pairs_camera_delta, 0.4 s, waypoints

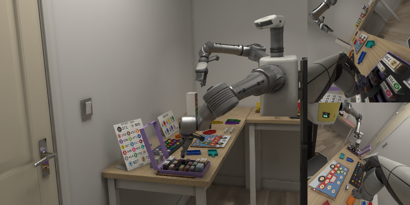R 324 -120 2298, 5 99 16, -43 16 -89, 24, tips 14 23 134, 16 79 136, 7 47 80, -11 43 71. L 153 246 1767, -26 87 42, -35 32 -88, 17, tips 15 -28 134, 17 -74 135, 7 -49 68, -11 -47 60. Base. Camera 609, -6 -99 -16

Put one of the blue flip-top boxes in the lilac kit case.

R: position x=-1 y=+0 z=+0 grip=+1 thumb thumb_x=+0 thumb_y=+0 thumb_z=+0 index index_x=+0 index_y=+0 index_z=+0 middle middle_x=+0 middle_y=+0 middle_z=+0 ring ring_x=+0 ring_y=+0 ring_z=+0 | L: position x=+0 y=+3 z=+2 grip=-15 thumb thumb_x=+0 thumb_y=-12 thumb_z=-3 index index_x=+1 index_y=+12 index_z=-3 middle middle_x=+0 middle_y=+0 middle_z=+0 ring ring_x=+0 ring_y=+1 ring_z=+0 | base forward=+0 left=+0 turn_left=+0.0
